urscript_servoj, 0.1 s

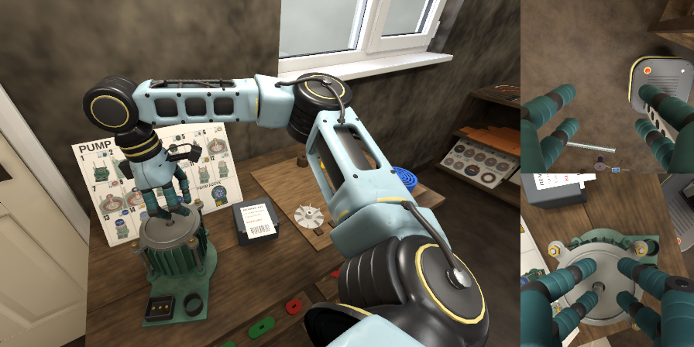R joints 113 43 -100 98 108 -103 -84, 454 -204 236, -11 -13 -99, -73 68 -1, 18, tips 18 -17 131, 19 17 131, -19 17 131, -19 -17 131. L joints 129 102 -101 128 -79 115 -60, 303 401 241, 0 0 -100, 0 -100 0, 56, tips 19 36 131, 19 -36 131, -19 -37 131, -19 36 131. Torso joints 621. Base. Head -49 37. Camera 109 -65 575, 52 -60 -61, -76 -65 0
servoj([1.9649, 0.7542, -1.7477, 1.7046, 1.8765, -1.7995, -1.4595]) # right
rq_move(214) # right
set_thumb([0.018, -0.017, 0.131]) # right
set_index([0.019, 0.017, 0.131]) # right
set_middle([-0.019, 0.017, 0.131]) # right
set_ring([-0.019, -0.017, 0.131]) # right
servoj([2.2443, 1.7825, -1.7648, 2.2386, -1.3760, 2.0125, -1.0537]) # left
rq_move(127) # left
set_thumb([0.019, 0.036, 0.131]) # left
set_index([0.019, -0.036, 0.131]) # left
set_middle([-0.019, -0.037, 0.131]) # left
set_ring([-0.019, 0.036, 0.131]) # left
set_torso([0.621])
set_base([0.000, 0.000, 0.0000])
set_head([-0.8614, 0.6543])

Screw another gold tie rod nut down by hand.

servoj([1.9574, 0.8185, -1.7193, 1.8776, 1.7906, -1.7795, -1.9508]) # right
rq_move(215) # right
set_thumb([0.018, -0.017, 0.132]) # right
set_ring([-0.019, -0.018, 0.131]) # right
set_index([0.019, -0.037, 0.131]) # left
set_base([0.000, 0.000, 0.0003])
set_head([-0.8597, 0.6542])
